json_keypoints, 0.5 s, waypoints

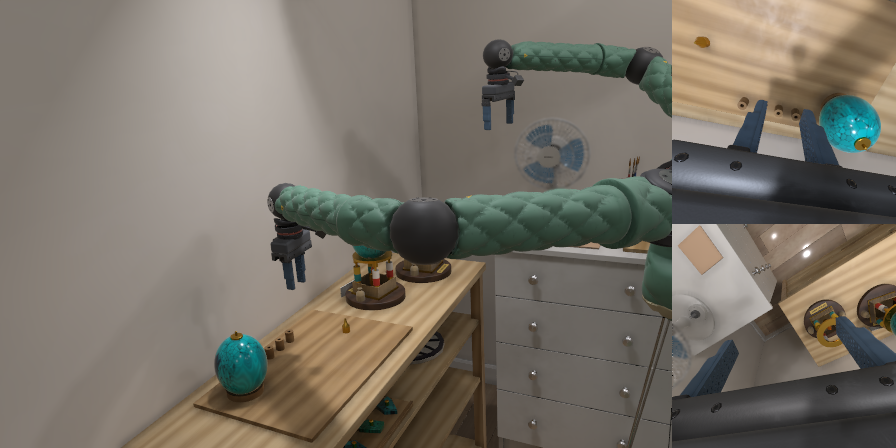R 726 -142 1329, 0 0 -100, 0 100 0, 110. L 778 671 1064, 0 0 -100, -32 95 0, 38. Base. Camera -373 1497 1644, 73 -62 -30, -67 -74 -9
{"right": {"points": [726.5, -142.0, 1448.8, 726.3, -207.3, 1328.9, 726.3, -77.3, 1328.6]}, "left": {"points": [778.2, 671.5, 1183.9, 768.7, 698.8, 1064.0, 787.0, 644.0, 1063.9]}, "base": [0.0, 0.0, 0.000]}

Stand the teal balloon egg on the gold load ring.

{"right": {"points": [726.6, -142.1, 1448.9, 726.3, -207.3, 1329.0, 726.3, -77.3, 1328.8]}, "left": {"points": [790.3, 835.8, 1152.4, 780.6, 863.1, 1032.4, 799.4, 808.4, 1032.4]}}
